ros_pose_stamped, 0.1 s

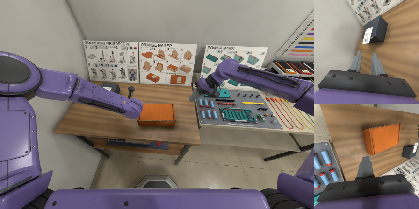R 529 -191 981, -1 50 -87, -1 87 50, 0. L 536 250 956, 59 69 -42, 4 -54 -84, 30. Base. Head 0 52. Camera 126 0 1437, 62 0 -78, 0 -100 0
right_pose: {position: {x: 0.5294, y: -0.1906, z: 0.9807}, orientation: {x: 0.006, y: -0.966, z: -0.259, w: 0.001}}
right_gripper: {position: 0.0000}
left_pose: {position: {x: 0.5361, y: 0.2504, z: 0.9556}, orientation: {x: -0.832, y: 0.132, z: -0.281, w: 0.460}}
left_gripper: {position: 0.0298}
base: {forward: 0.0000, left: 0.0000, turn_left: 0.000}
head: {pan: 0.000, tilt: 0.901}

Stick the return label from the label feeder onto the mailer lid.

right_pose: {position: {x: 0.5291, y: -0.1902, z: 0.9809}, orientation: {x: 0.006, y: -0.966, z: -0.259, w: 0.001}}
left_pose: {position: {x: 0.5424, y: 0.2803, z: 0.9532}, orientation: {x: -0.786, y: 0.235, z: -0.297, w: 0.488}}
base: {forward: -0.0002, left: 0.0000, turn_left: 0.000}
head: {pan: 0.001, tilt: 0.900}
